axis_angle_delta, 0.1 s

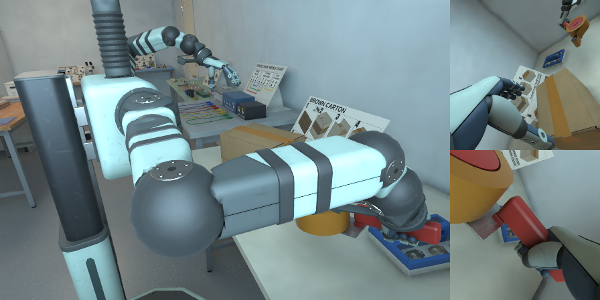R 400 -535 927, 13 -11 -99, 96 27 10, 0, tips 29 55 85, 16 28 67, 5 27 63, -8 26 62. L 416 137 1130, 15 -22 -97, -54 80 -26, 81, tips 13 10 103, 17 -89 104, 3 -89 106, -10 -90 102. Base. Camera -39 -724 1282, 43 82 -38, 88 -48 -5

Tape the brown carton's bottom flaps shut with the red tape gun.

right position: -0.6 -0.6 -4.9; rotation: 0.24 0.93 0.28 2.1; thumb: -0.3 1.0 -0.9; index: 0.2 0.9 -2.5; middle: 0.0 1.6 -0.9; ring: 0.0 1.0 -2.4
left position: 0.0 0.0 0.0; gripper: 8.0; thumb: 0.0 0.0 0.1; index: 0.0 0.0 0.0; middle: 0.0 0.0 0.0; ring: 0.0 0.0 0.0
base: 0.0 0.0 0.0
